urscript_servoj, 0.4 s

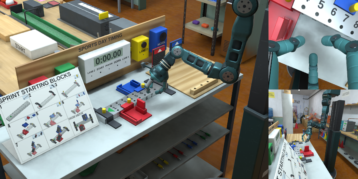R joints -29 -2 112 32 -74 111, 402 228 108, 34 9 -94, 4 -100 -8, 36, tips 0 -26 152, 23 13 152, -22 13 152. Torso joints 828. Base. Camera -809 1355 1132, 65 -54 -53, -64 -77 0
servoj([-0.5070, -0.0287, 1.9596, 0.5537, -1.2916, 1.9458])
rq_move(193)
set_thumb([0.000, -0.026, 0.152])
set_index([0.023, 0.013, 0.152])
set_middle([-0.022, 0.013, 0.152])
set_torso([0.828])
set_base([0.000, 0.000, 0.0000])

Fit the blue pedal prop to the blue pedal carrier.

servoj([-0.1847, -0.1672, 2.1056, 0.6629, -1.3047, 1.9087])
rq_move(205)
set_thumb([0.000, -0.026, 0.153])
set_index([0.022, 0.013, 0.152])
set_middle([-0.023, 0.013, 0.152])
set_base([0.000, 0.000, -0.0001])
